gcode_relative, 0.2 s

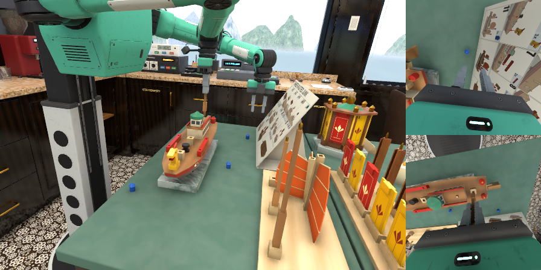R 376 144 1033, 1 0 -100, -3 100 0, 7. L 582 264 948, 0 0 -100, 100 3 0, 33. Base. Camera 586 -742 1200, -22 91 -36, 97 25 4

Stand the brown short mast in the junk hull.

T1 G91 G1 X0.9 Y-0.3 Z-6.1 A0.3 B-0.3 C0.0 S0.0
